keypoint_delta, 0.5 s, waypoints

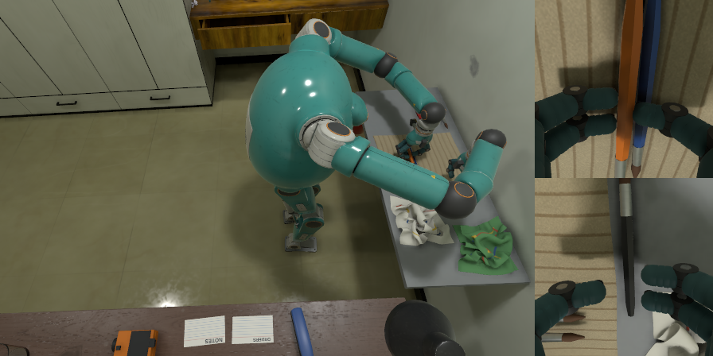R 620 955 558, 0 100 0, 4 0 -100, 26, tips 0 -22 129, 12 21 131, -12 21 131. L 518 997 711, 0 100 -2, 100 0 4, 10, tips 0 15 129, 12 -12 130, -12 -13 130. Base. Camera 1840, -4 85 53, 100 5 0

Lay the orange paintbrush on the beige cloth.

R500500500500500496500500505t500500500i500500499m500500499 L500500500505500500496500500t500503500i500497500m500497500
